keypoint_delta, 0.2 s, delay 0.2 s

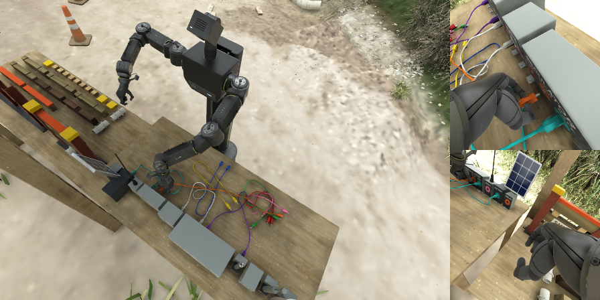R -494 1011 929, 23 97 -12, -49 1 -87, 15, tips 14 20 91, 14 59 92, 5 36 62, -8 34 55, -18 33 50. L -243 1147 433, -46 89 -6, -78 -37 51, 3, tips 16 -27 90, 15 -49 91, 5 -38 53, -8 -36 47, -18 -35 43. Base. Camera 1182, 8 85 52, 100 -9 0

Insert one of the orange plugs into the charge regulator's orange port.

R500500500498500496502500504t500500500i500500500m500500500r500500500l501500499 L493500491504501496497498501t503479489i505521483m500500500r500500500l500500500
